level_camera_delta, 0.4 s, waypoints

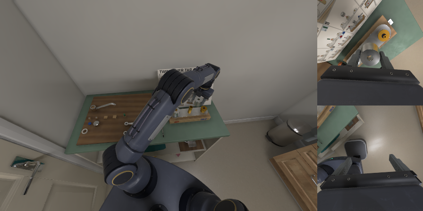R 469 297 99, 0 100 0, 90 0 -43, 110. L 258 561 482, -1 100 0, 71 0 -71, 54. Base. Head 25 52. Camera 1584, 0 78 62, 100 0 0

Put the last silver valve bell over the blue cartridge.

R500500500 L563525496501510500490 B500500500
